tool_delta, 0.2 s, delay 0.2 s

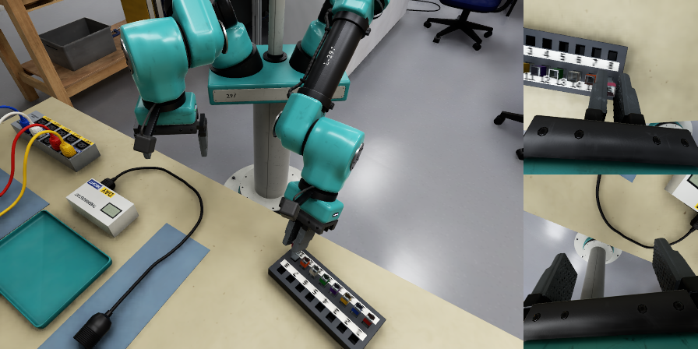R -159 419 466, 0 100 0, -100 0 -7, 94. L 68 530 331, -30 86 -42, -69 11 72, 12. Camera 1412, 1 73 69, 100 -1 0

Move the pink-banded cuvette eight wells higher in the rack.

L499499503498498499488
